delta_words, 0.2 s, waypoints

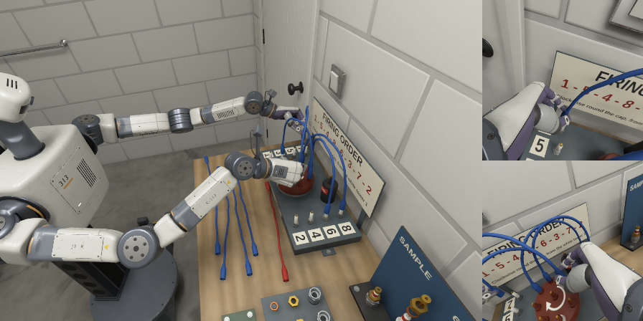R 127 568 589, 43 58 70, 85 -1 -52, 1, tips 15 36 124, 16 59 126, 7 45 62, -10 43 56, -22 42 51. L 186 605 821, 50 63 -60, -78 2 -63, 2, tips 15 -34 124, 16 -57 125, 7 -45 63, -10 -43 56, -22 -42 51. Base. Camera 1580, -7 67 74, 100 10 0

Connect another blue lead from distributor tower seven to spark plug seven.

R right 8 down 16 near 3 tipaway 2 cw 3 tipright 1 close 1t504528488i505472487m500500500r500500500l500500500 L right 10 down 11 near 12 tipnear 2 ccw 4 close 2t505471487i506529485m500500500r500500500l500500500 B500500500
